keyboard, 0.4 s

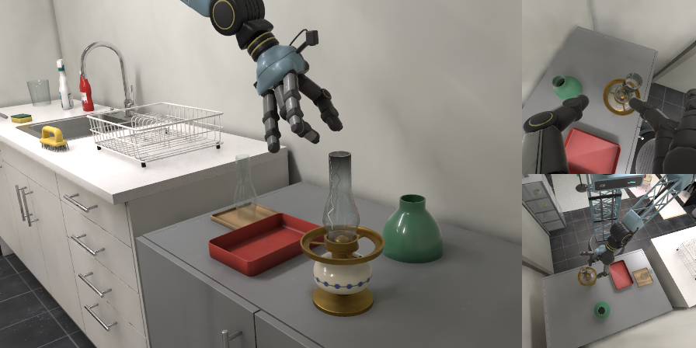R 102 204 941, 53 78 -33, -54 1 -84, 70, tips 0 -47 176, 30 124 157, 0 46 178, -30 125 157. Camera 529, -2 29 96, 100 6 0

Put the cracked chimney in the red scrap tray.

> a16 f4 s38 e1 j1
